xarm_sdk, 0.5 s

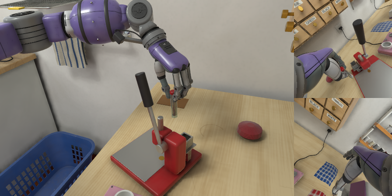R 494 60 343, 0 0 -100, 100 0 0, 96, tips 15 -12 123, 21 106 124, 4 106 125, -13 107 122. L 483 579 173, 11 -5 -99, -90 41 -12, 10, tips 16 -34 124, 21 -60 125, 4 -59 125, -12 -53 122. Camera 640 94 472, -37 77 -52, 91 40 -6
right.set_servo_cartesian([493.6, 59.7, 343.2, 180.0, 0.0, 90.0])
right.set_gripper_position(850)
right.move_thumb(14.9, -12.0, 123.1)
right.move_index(21.1, 105.6, 124.2)
right.move_middle(3.9, 106.3, 125.3)
right.move_ring(-12.6, 106.7, 121.6)
left.set_servo_cartesian([482.8, 578.6, 172.6, -173.2, 0.2, -114.6])
left.set_gripper_position(87)
left.move_thumb(15.7, -34.3, 124.5)
left.move_index(20.6, -59.5, 125.0)
left.move_middle(3.5, -58.5, 125.4)
left.move_ring(-12.4, -53.4, 121.7)

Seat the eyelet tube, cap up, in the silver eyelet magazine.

right.set_servo_cartesian([493.5, 59.7, 343.2, 180.0, 0.0, 90.0])
left.set_servo_cartesian([528.4, 523.1, 169.9, -173.0, 0.1, -123.7])
left.set_gripper_position(0)
left.move_thumb(15.7, -43.2, 122.0)
left.move_index(20.3, -54.3, 123.4)
left.move_middle(3.9, -55.5, 124.6)
left.move_ring(-12.4, -53.3, 121.7)
